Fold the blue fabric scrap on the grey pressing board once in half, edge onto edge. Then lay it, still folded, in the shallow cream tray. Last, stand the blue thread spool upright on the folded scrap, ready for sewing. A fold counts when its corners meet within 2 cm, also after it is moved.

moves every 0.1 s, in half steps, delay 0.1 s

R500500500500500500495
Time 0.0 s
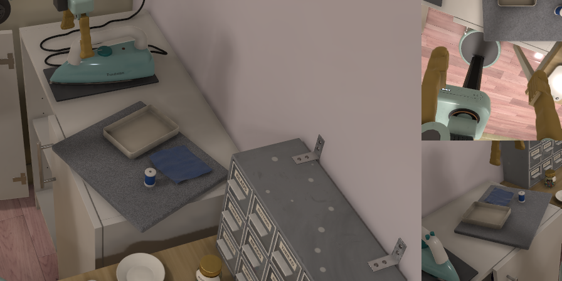C542 R453728569500600500549500413100e414695551

R509510496502498498500
R526524489505498495486
R543542480506496491500
R560560473508494486477
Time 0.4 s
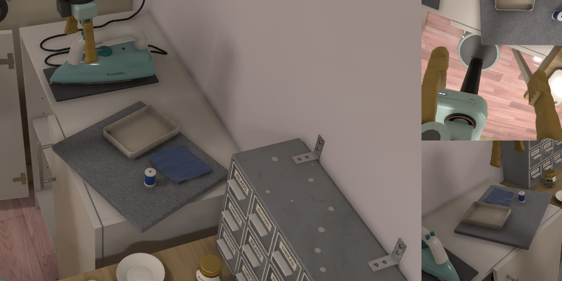C542 R457731568502600502550501413099e413693549

R570568469509494484500
R573570468511494484491
R573570468511494482500
R573570468511494482492
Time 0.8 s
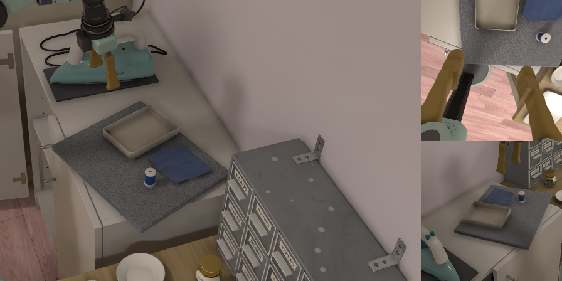C542 R471746562512599510554502416068e414693544

R573570468511494482500
R573570468509494480494
R573572468509494480500
R571572469509494482496
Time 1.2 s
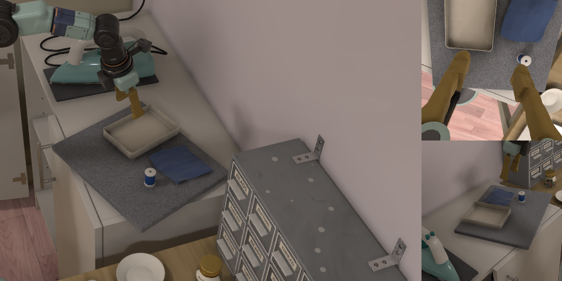C542 R486761556523596518558502419054e421699540

R571572469509496482500
R570572471509498482500
R560564475509500484500
R547550479506500489500
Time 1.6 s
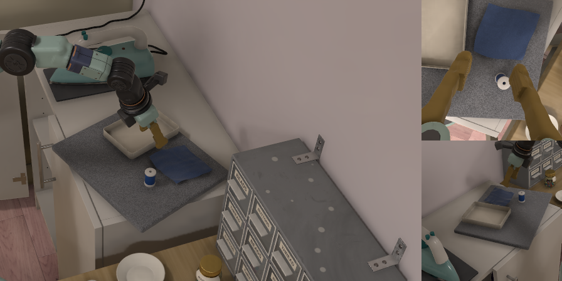C542 R500776549533591526560501420050e430712535

R528532487502500491500
R513514495
hold
hold
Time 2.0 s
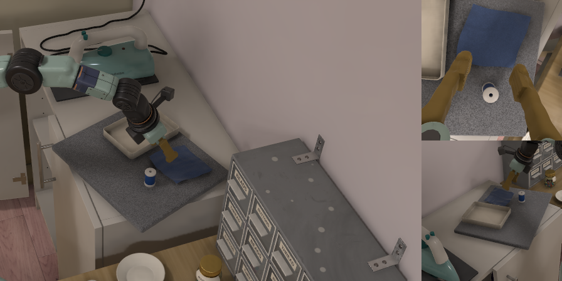C542 R505782547537589528560500420050e433721533

hold
R507514505505500495495
R515532514508500490485
R524550520512498486500
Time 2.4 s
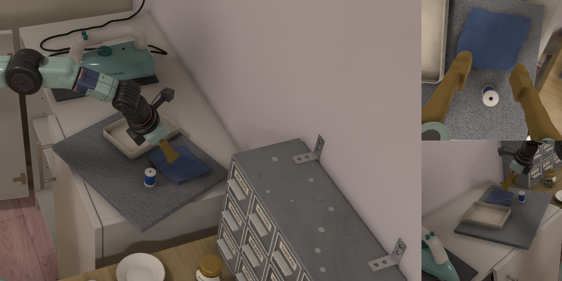C542 R506784548539587530560500420050e433721533

R529560525513498481480
R526554520513500481500
R519538513510500486500
R511518506
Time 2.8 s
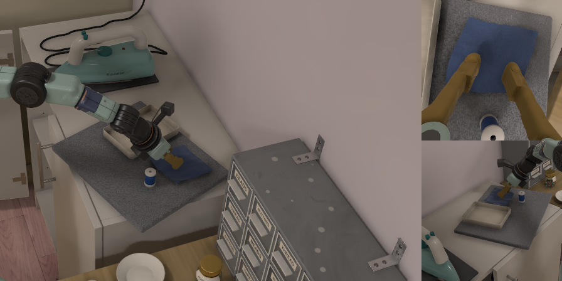C542 R511795553548579537561500421030e435730533

hold
hold
hold
R498502500
R498508502
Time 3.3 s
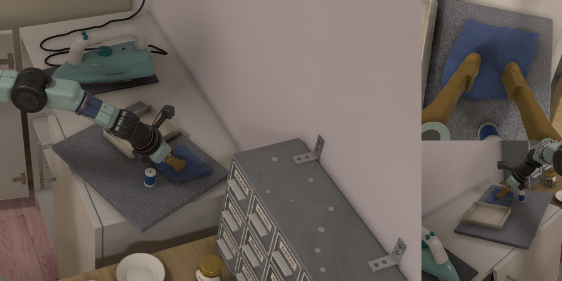C542 R512796553549578538561500421030e435733533

R500510502
R500510500
R500510500
R500510500
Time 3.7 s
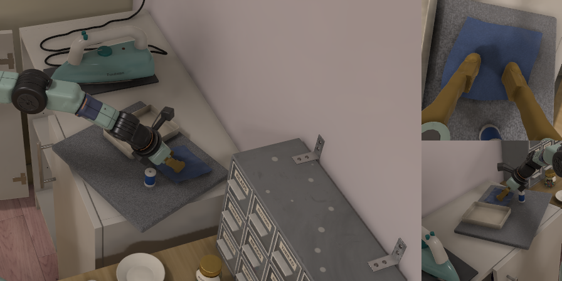C542 R512798553549578538561500421030e435734533

R500510500
R500512500
R500500500
hold
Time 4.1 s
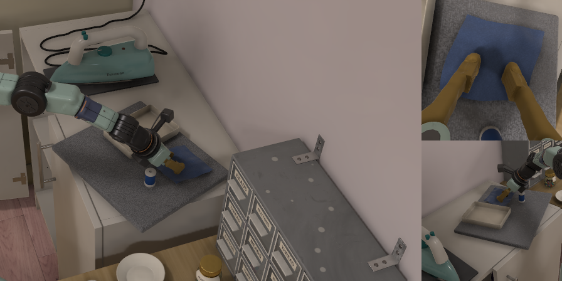C542 R512799553550578538561500421030e435736533

hold
hold
hold
hold
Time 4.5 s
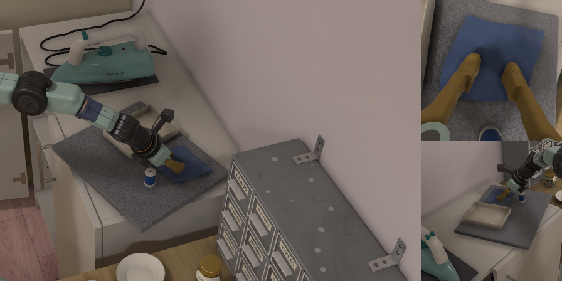C542 R512799553549578538561500421030e435735533

R500502500
R500504500500500500490
R500506500500500500490
R500506500500500500490
hold
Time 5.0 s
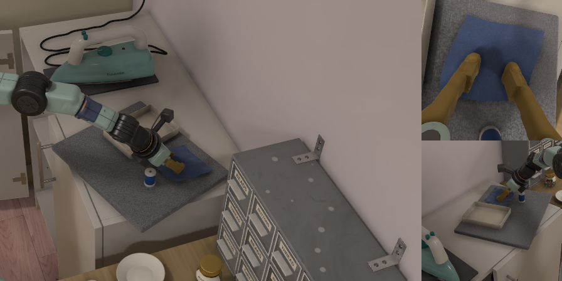C542 R512799553550578538561500421030e435735533

hold
hold
R502506500500500500490
hold
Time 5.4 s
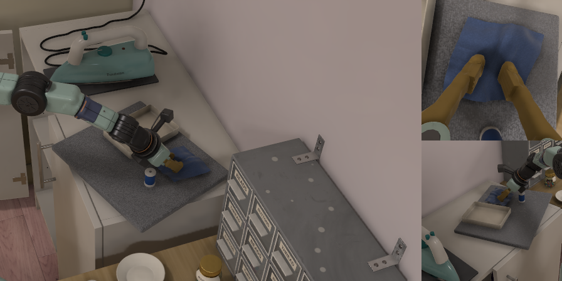C542 R512799553550578538561500421016e435735533

R502506500500500500495
R500508500500500502495
hold
hold
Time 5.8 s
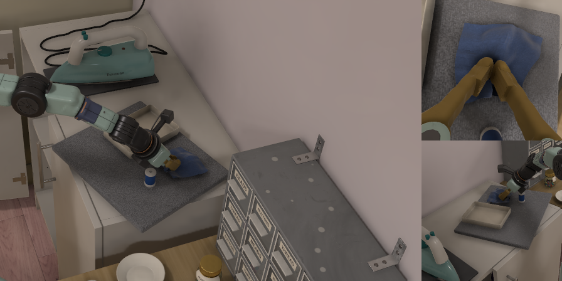C542 R512799553550578539561500421000e435736533

hold
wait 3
R502502500500500500500
hold
hold
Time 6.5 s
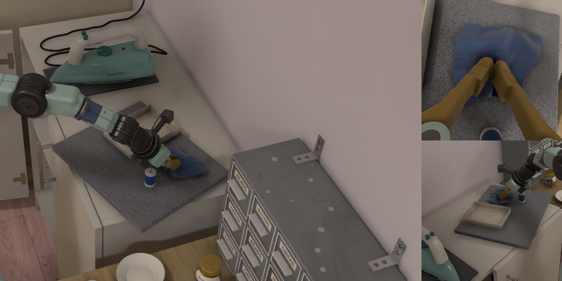C542 R512799553550578539561500421000e435736532

hold
R500500500
hold
hold
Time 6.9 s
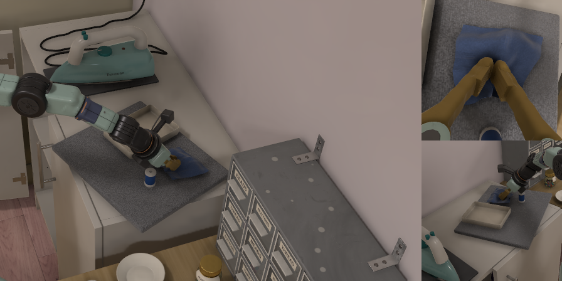C542 R512799553550578539561500421000e435736532

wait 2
R502500500500500500513
hold
R500502500
hold
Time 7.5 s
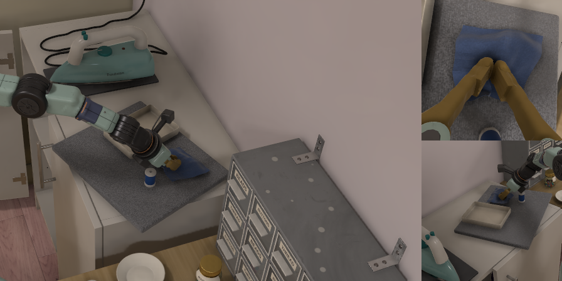C542 R512799553550578539561500421000e435737532

hold
hold
R500504500500500500511
R498506500
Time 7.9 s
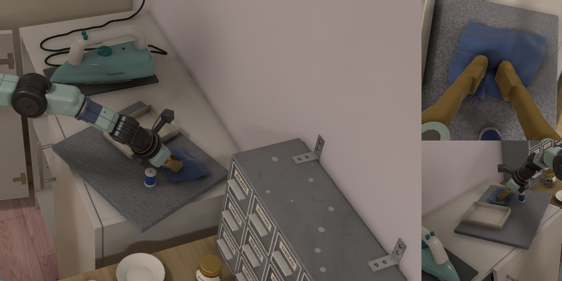C542 R512799553550578539561500421013e435736532

R498510500498500502500
R498510500498500502500
R498508500500500502510
R500506500500500502500
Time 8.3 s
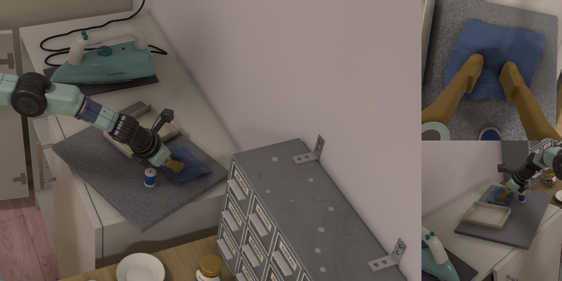C542 R512799553550578538561500421024e435736533

hold
hold
R500494500500500500503
R500484500
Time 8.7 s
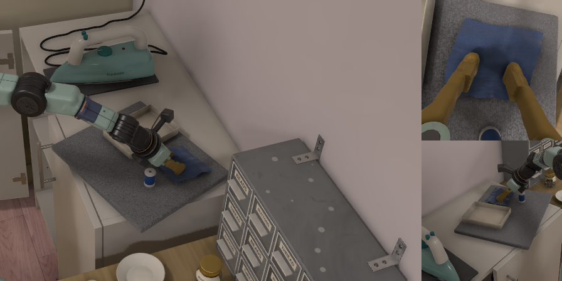C542 R512799553550578538561500421033e435736533

R500484500
hold
hold
hold
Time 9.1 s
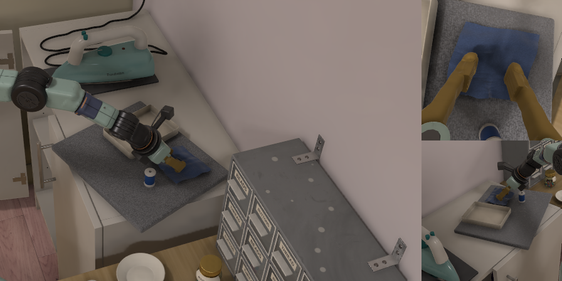C542 R512797553550578538561500421036e435732533

hold
R504500501
R507502503502504498500
R509504504504506497500
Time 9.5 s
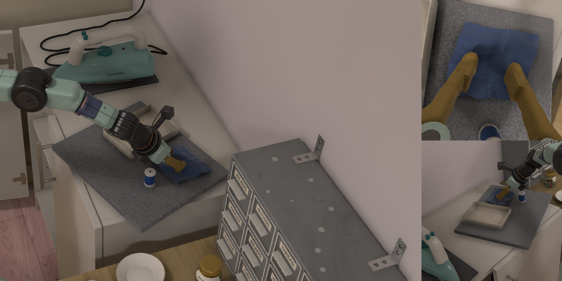C542 R512797553550578538561500421036e435733533

R511504504504506497500
R509504504502504498500
R505506503
R500510502
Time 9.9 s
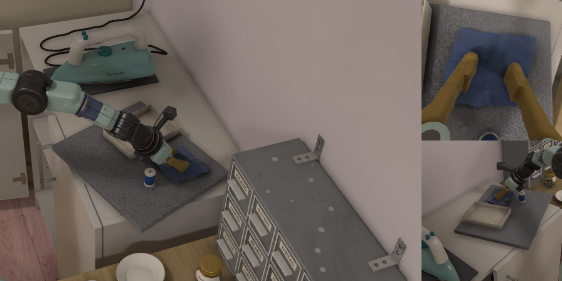C542 R514797554553576538558500418036e435735533

R500510500
R502510498
R500512498
R500500500
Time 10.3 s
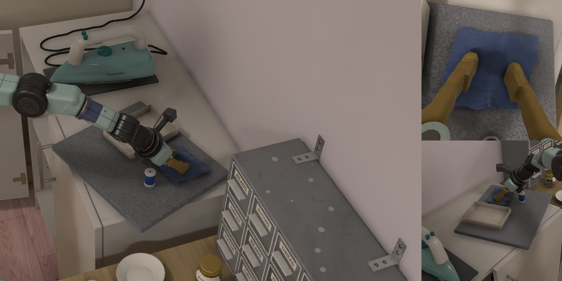C542 R514799554553576538558500418036e435737533

hold
hold
hold
hold
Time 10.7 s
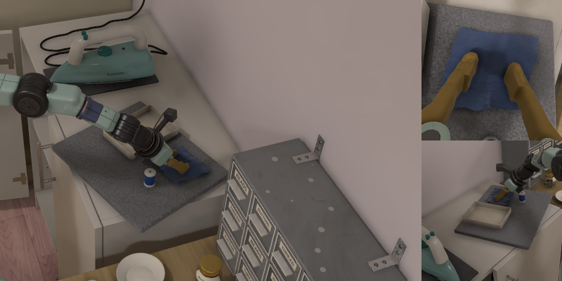C542 R515799554553576538558500418036e435737533

hold
R500504498
R500508498500500500493
hold
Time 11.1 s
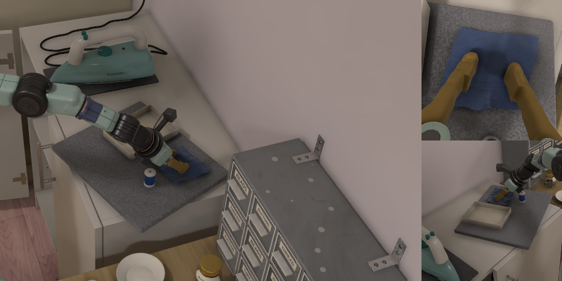C542 R514799554553576538558500418036e435737533

R500508500500500500500
R500508500500500500504
hold
hold
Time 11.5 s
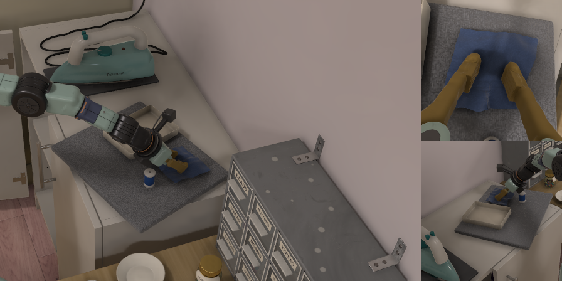C542 R514799554554575538558500418030e435737533

R502508500498500502495
hold
R500508500500500500500
hold
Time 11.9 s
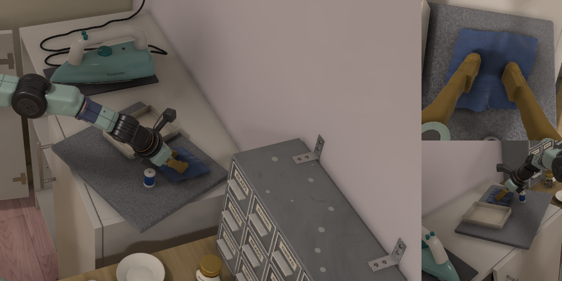C542 R514799554553576538558500418030e435738533

hold
hold
R502508500498500502495
hold
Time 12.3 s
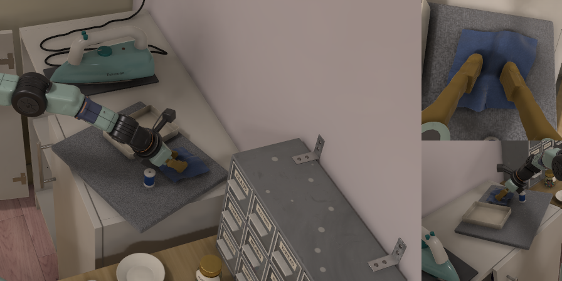C542 R514799554554575538558500418021e435737533

R500508500500500500495
hold
R502510500
hold
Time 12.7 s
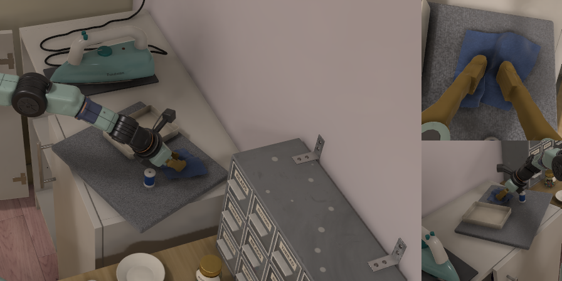C542 R514799554554575538558500418016e435737533

hold
hold
R500510500498500502495
hold
hold
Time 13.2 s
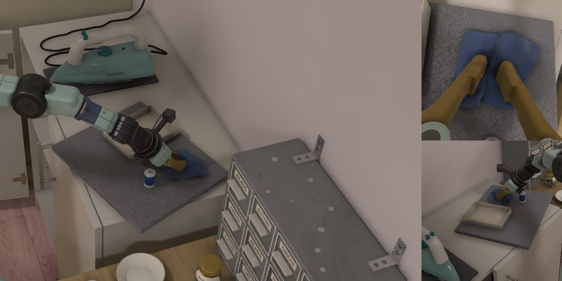C542 R514799554554575538558500418016e435737533

hold
hold
R502508500500500500500
R502508500500500500497
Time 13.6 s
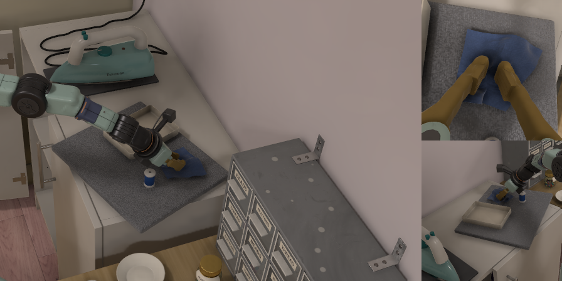C542 R514799554554576538558500418011e435737533

hold
hold
hold
R502508500500500502497
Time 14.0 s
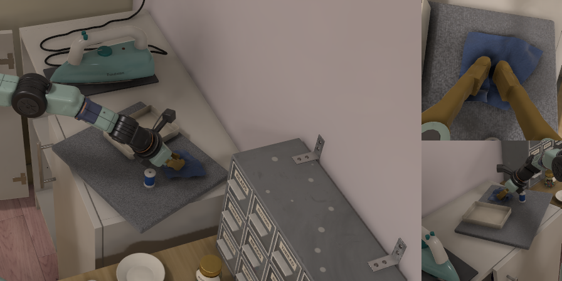C542 R514799554554575538558500418006e435737533

hold
R502508500500500500507
hold
hold
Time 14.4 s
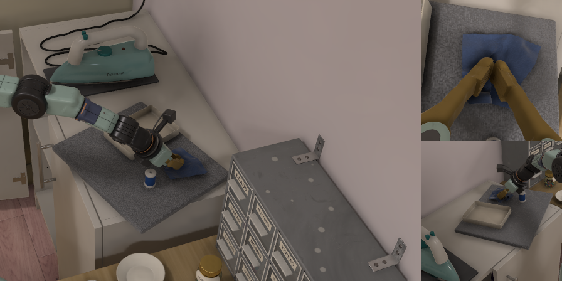C542 R514799554554575538558500418000e435738533

hold
R500508502500500502495
hold
hold
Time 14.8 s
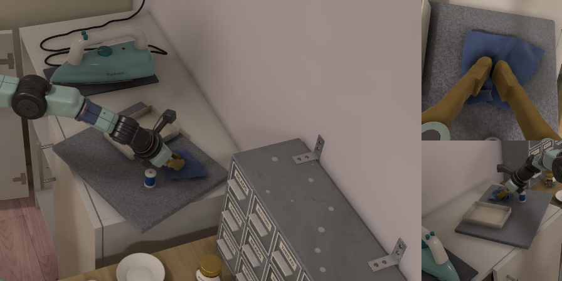C542 R514799554554575538558500418004e435738533

hold
hold
hold
hold
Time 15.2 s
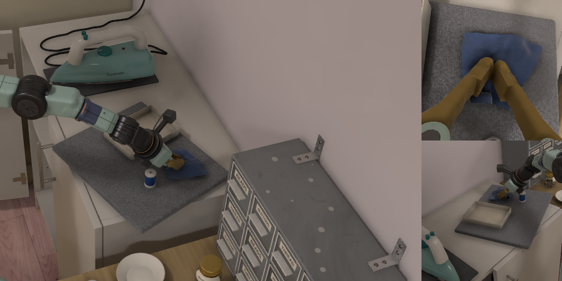C542 R514799554554575538558500418000e435738533

hold
hold
R502502500
hold
hold
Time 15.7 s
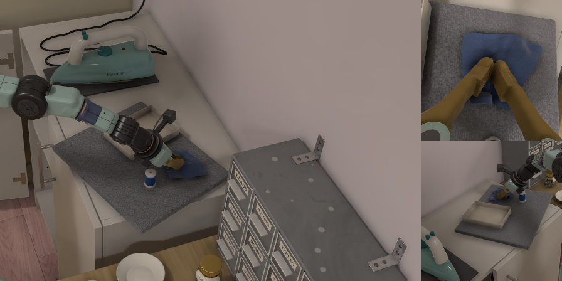C542 R514799554553576538558500418000e435738533

hold
hold
R500500500
hold
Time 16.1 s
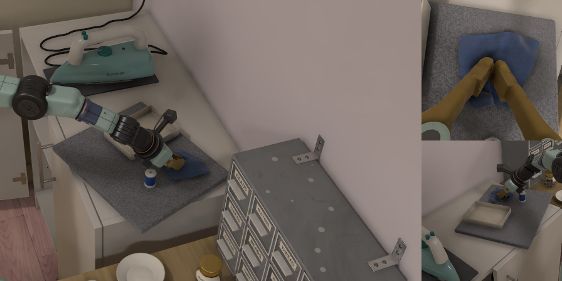C542 R515799554553576538558500418000e435738533

hold
hold
R500500500500500500512
hold
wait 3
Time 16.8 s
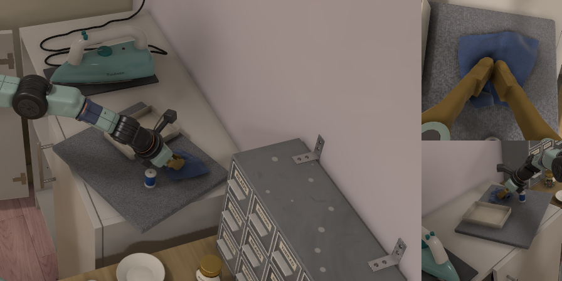C542 R515799554553576538558500418001e435738533

hold
R500504500500500500510
R500506500
R498510500
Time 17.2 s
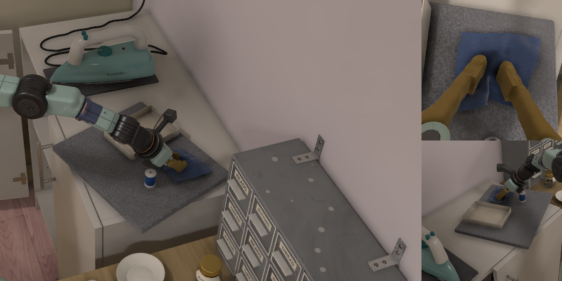C542 R515799554553575538558500418022e435738533

hold
R500510502498500502510
hold
R498510502
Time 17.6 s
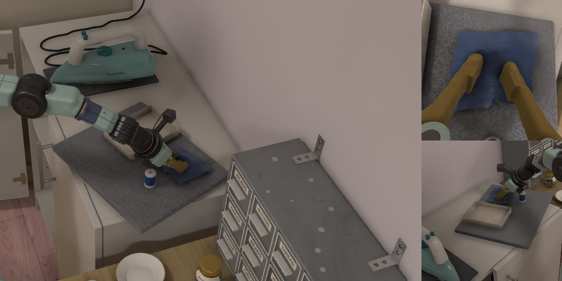C542 R515799554554575538558500418031e435738533

hold
R500508502500500500510
hold
hold
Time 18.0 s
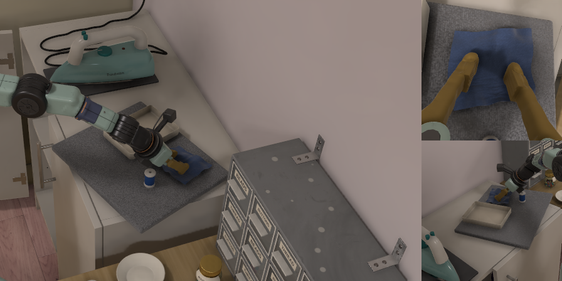C542 R515799554554575538557500418041e435737533

hold
R498484502
R498456502498500502503
R498424498499502504500
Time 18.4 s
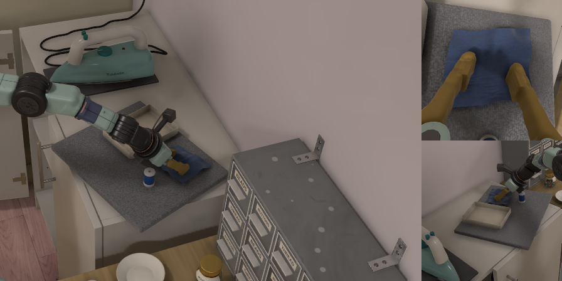C542 R514798554554575538558500418041e435735533

R490414492499506506500
R483442483498514513500
R475478476496522521500
R471500473495526525500
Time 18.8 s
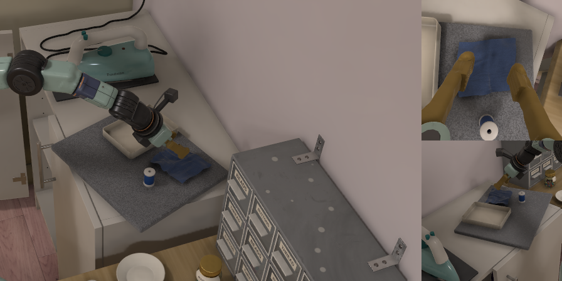C542 R512783553552579534553502415044e434722533

R470506471494526523503
R468506471494526521500
R468504471494526521500
R468504471494528521500
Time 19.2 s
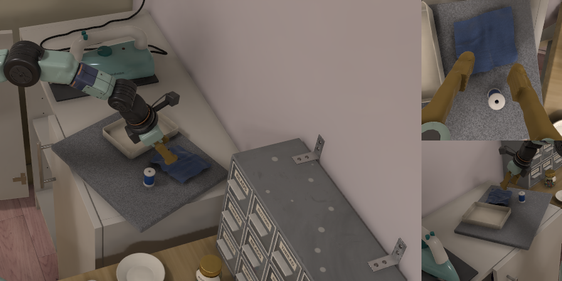C542 R506784547543588522536506407044e432717534

R468506471491528520504
R468506471489528518500
R471504473489528518500
R476504478492524514500
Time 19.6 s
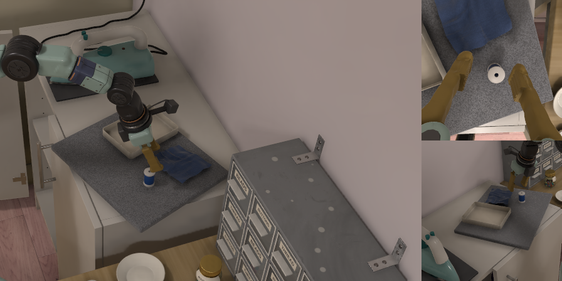C542 R500784540533594509515504401048e431715535

R481504483494518509500
R490502490
R497500496498502502500
hold
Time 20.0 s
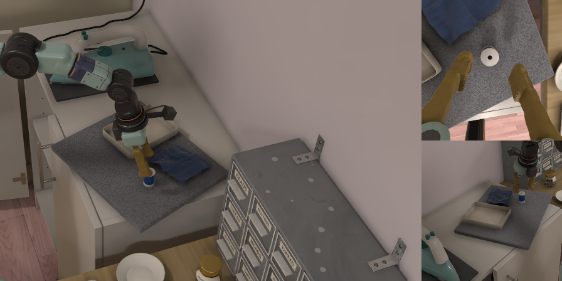C542 R496785537527596500502500400048e431714536

hold
R503524504
R507546507500500500497
R509554506
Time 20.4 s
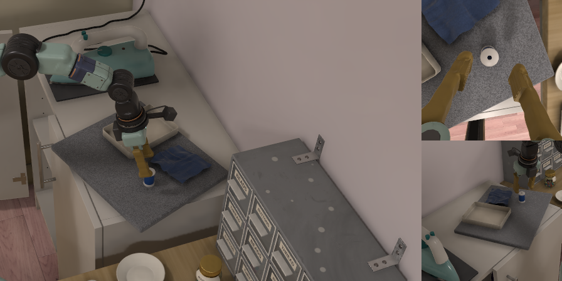C542 R496787537526596500502500400048e431715536

R509546502500498500500
R504528501
R502508500
hold
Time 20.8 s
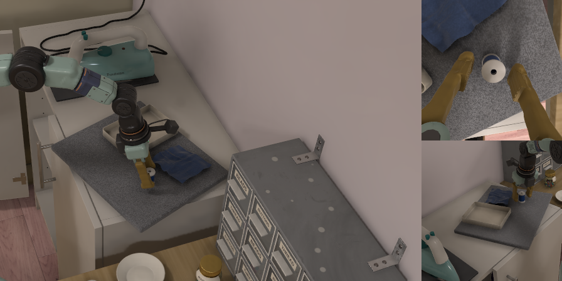C542 R497796538526597500503500400045e434723536

R500500500500500500470
hold
R500500500
hold
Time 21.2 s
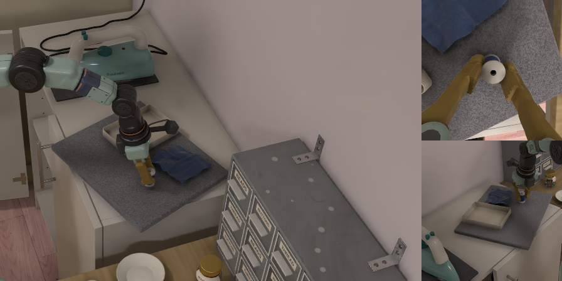C542 R497796538526597500503500400019e434723536

hold
R500500500500500500496
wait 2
R496480501
R489462506500498500500
R464464517500494500500
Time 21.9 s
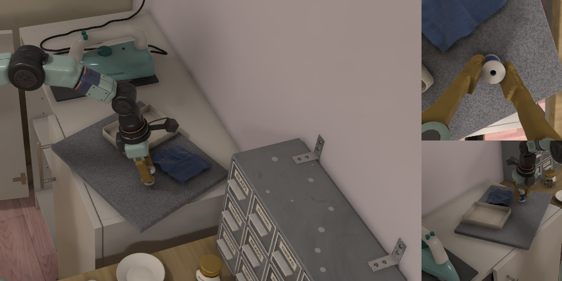C542 R497793538526596500503500400018e433722536

R440480529500490500500
R421492537500488500500
R412498541500486502500
R408500543500484502500
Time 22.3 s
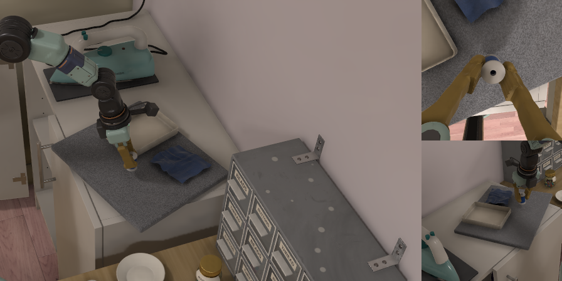C542 R484789544527596502510499401018e427706538

R408500543500484502500
R425510536500488502500
R448526526503492504500
R472532513503494504500
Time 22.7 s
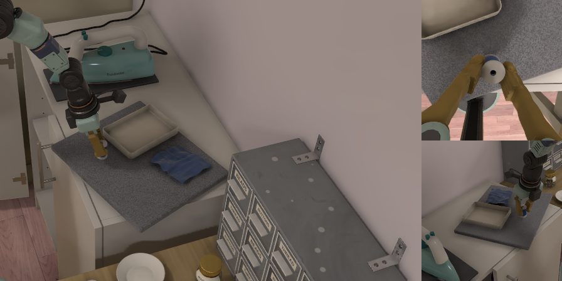C542 R467791552527596504520499402018e418696542

R489530504
R498520500
hold
hold
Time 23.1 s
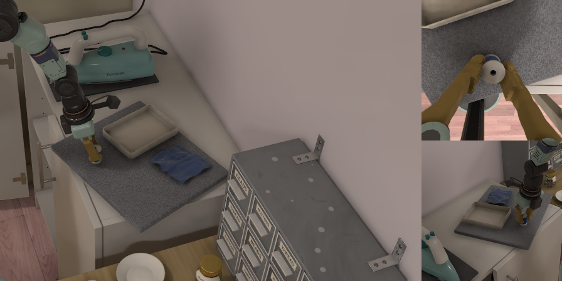C542 R465796553525597506522500402018e420698543

R500500500500500500524
hold
hold
hold
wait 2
